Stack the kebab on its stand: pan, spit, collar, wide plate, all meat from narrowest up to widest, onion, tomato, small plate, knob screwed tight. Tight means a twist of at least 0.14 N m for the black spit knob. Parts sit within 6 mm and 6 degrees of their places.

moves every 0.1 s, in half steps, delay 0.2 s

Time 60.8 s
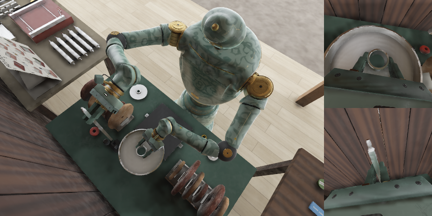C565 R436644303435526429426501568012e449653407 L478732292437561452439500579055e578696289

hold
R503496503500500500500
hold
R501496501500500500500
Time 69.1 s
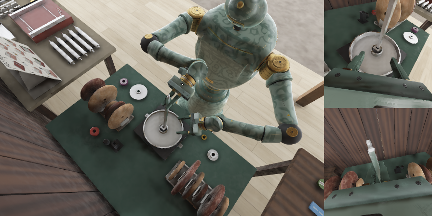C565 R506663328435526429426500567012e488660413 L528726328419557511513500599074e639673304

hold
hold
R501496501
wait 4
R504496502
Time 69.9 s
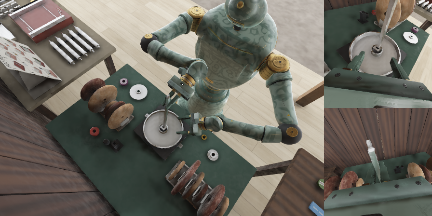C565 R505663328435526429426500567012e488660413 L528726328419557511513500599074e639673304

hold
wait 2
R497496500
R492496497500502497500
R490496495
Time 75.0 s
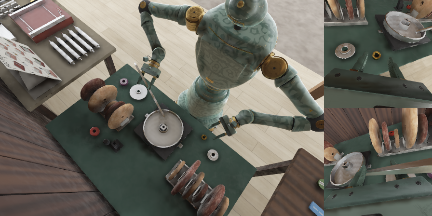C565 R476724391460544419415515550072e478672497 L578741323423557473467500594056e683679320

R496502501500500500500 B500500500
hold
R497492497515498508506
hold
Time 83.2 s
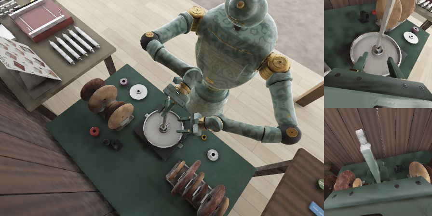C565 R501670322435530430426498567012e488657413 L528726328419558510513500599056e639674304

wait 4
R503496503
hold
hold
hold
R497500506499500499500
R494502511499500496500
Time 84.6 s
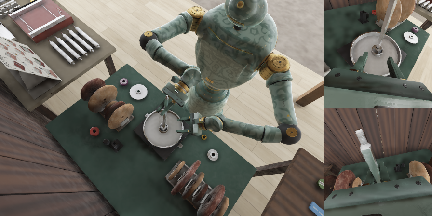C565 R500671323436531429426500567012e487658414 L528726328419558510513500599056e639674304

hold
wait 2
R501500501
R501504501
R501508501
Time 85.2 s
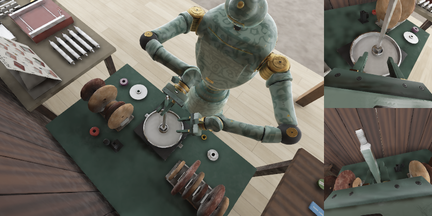C565 R500671323436531430426500567012e487658414 L528726328419558510513500599056e639674304

R501508501
R501506501
hold
hold
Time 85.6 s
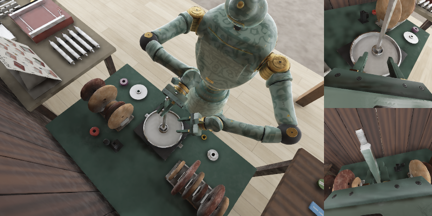C565 R500674323436531430426500567012e487659414 L528726328419558510513500599056e639674304

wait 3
R501512501
R500526503
R500530503
R501524501
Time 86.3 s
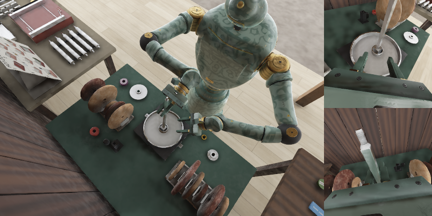C565 R500675323436531430426500567012e487660414 L528726328419557510513500599056e639674304

R503516503
R503512503
hold
hold
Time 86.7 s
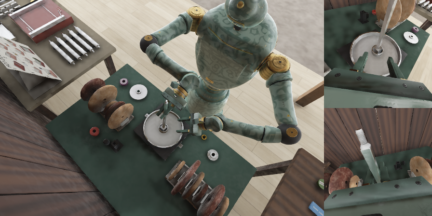C565 R500681323436531429426500567012e487663414 L528726328419558510513500599056e639674304

hold
hold
R501498501
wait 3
R501498501
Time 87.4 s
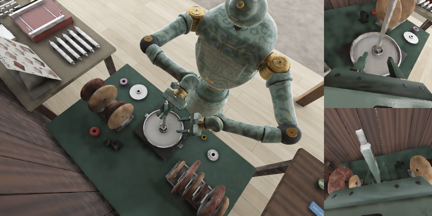C565 R500682323436531429426500567012e487664414 L528726328419558510513500599056e639674304

R501500501
hold
R501500501500502500528
hold
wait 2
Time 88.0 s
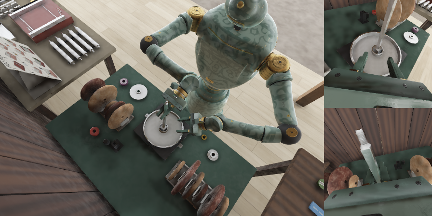C565 R500682323436530430426500568013e487664414 L528726328419558510513500599056e639674304

hold
hold
hold
hold
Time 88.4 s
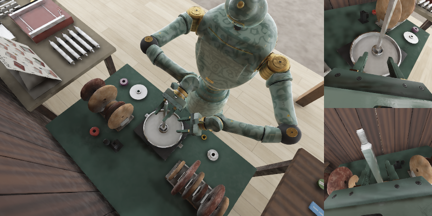C565 R500682323435531430426500568040e487664414 L528726328419558510513500599056e639674304

hold
hold
hold
R517490522 L528508498500492500500
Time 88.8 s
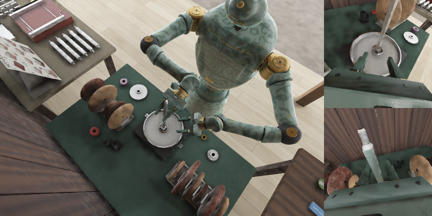C565 R500682323435531430426500568040e487664414 L528726328419558510513500599056e639674304

R536480543 L560518494500484500500
R550476552500498500500 L587526491500478500500
R546480556e499500501 L604532489500472500500
R523502563501498499500 L611536488500470500500
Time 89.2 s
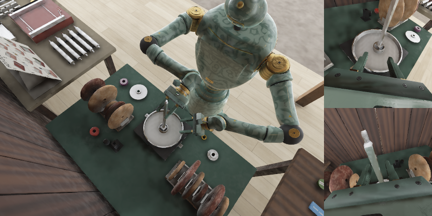C565 R504681327436531430426500568040e487664415 L534728327419558506507500600056e646677305

R494526571504498499500 L611536488500470500500
R465554575506498497500 L608534488500470500500
R447572578504496496522 L605532488500470503500
R440580582506494495500 L588528490499474501500
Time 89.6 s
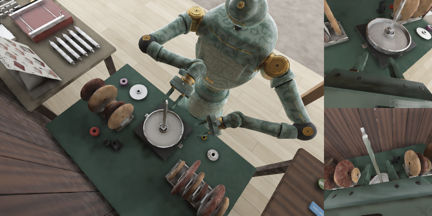C565 R509681341438532429425500566040e483666419 L558735325419558488486500599056e668683312

R440580582507494496500 L563520494500482500500
R438580581507494496500e469506626 L533512497
R440580582509494495500 L513504499
R442578582509492495500
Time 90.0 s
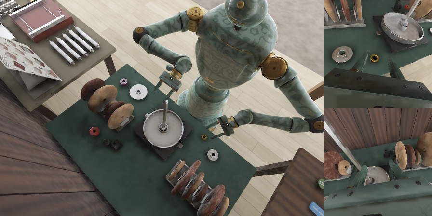C565 R497697358442537428422499563062e473672442 L576741323422557474468500595056e682680319

R445578585510492493500
R447578587509492492500 L500500500
R448576588509490492500
R451576591512488492500
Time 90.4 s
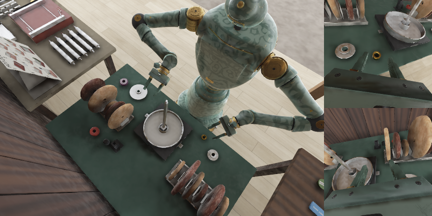C565 R485715376447544427419499558062e471672471 L578741323422557473467500595056e683679320

R453574591512486492500
R462566583510488491500
R470554568509490492500
R483530540506494495500
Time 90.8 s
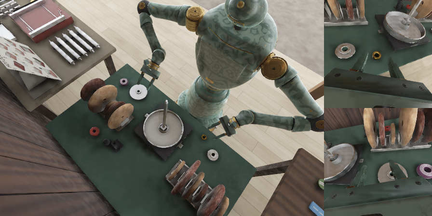C565 R474731395456552427414499551062e478670497 L578741323423557473467500595056e683679320

hold
hold
R501500499
R500500500
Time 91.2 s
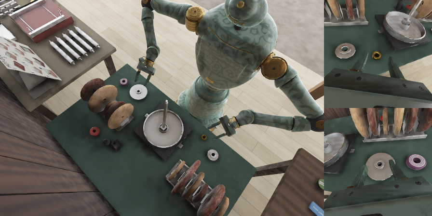C565 R470739405462557427411500546062e483668505 L578741323423557473467500595056e683679320

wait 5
L500500500
R500500497
L500500500
hold
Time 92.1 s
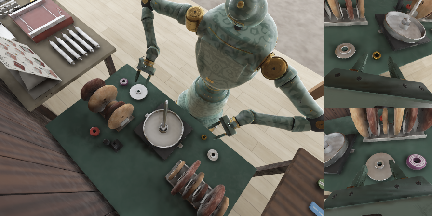C565 R470739405462557427411500546062e483669505 L578741322423557473467500595056e683679320

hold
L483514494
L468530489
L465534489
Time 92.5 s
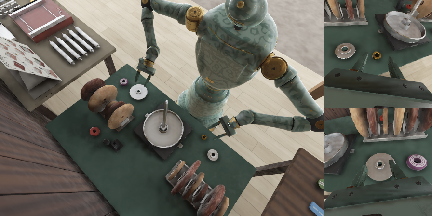C565 R470739405462557427411500546062e482669504 L578741322423557473467500595056e683679320

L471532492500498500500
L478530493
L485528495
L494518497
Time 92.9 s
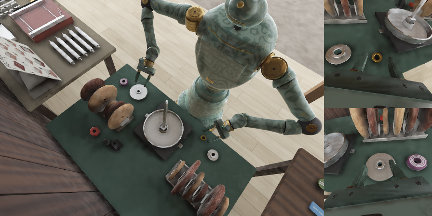C565 R470739404462557427411500546062e482669504 L571749320423557473467500594056e676687318

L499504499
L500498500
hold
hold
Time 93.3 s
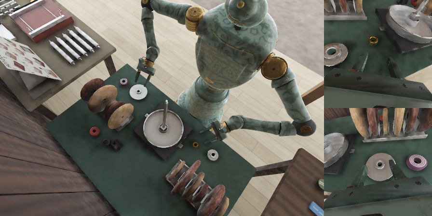C565 R470739404462557427411500546062e482669504 L569753319423557473467500594056e674690318

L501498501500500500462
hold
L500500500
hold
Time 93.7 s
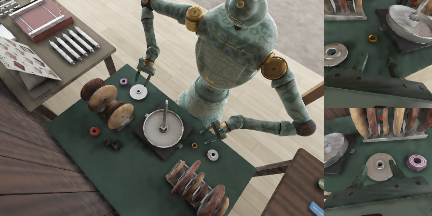C565 R470739405462557427411500546062e482669504 L569753319423557473467500594052e674690318

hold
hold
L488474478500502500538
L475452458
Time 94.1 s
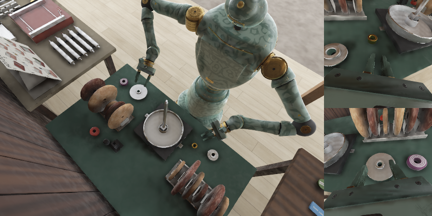C565 R470739405462557427411500546062e482669504 L569753319423557473467500594018e674690318

L471446453500504500500
L475452458
L487470474
L495490491
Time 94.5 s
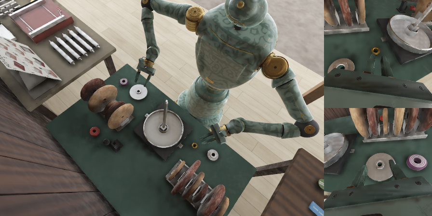C565 R470739404462557427411500546062e482669504 L564744311422557474469500595022e672685315

L500498500
hold
hold
hold
hold
